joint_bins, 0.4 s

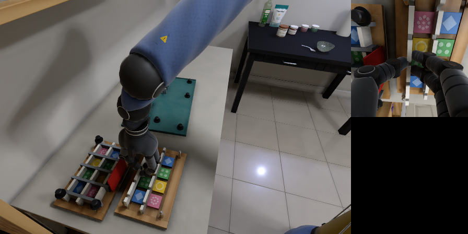R joints 11 119 -49 99 -48 20 -17, 396 -915 74, 4 -3 -100, -35 94 -4, 3, tips 0 -14 176, 15 11 178, -15 12 178. Torso joints 622. Base. Camera 598 -643 623, -58 -41 -70, -60 80 3

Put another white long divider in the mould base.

127 126 128 127 129 127 128 1 128 128 128 128 128 128 128 128 128 128 128 128 128
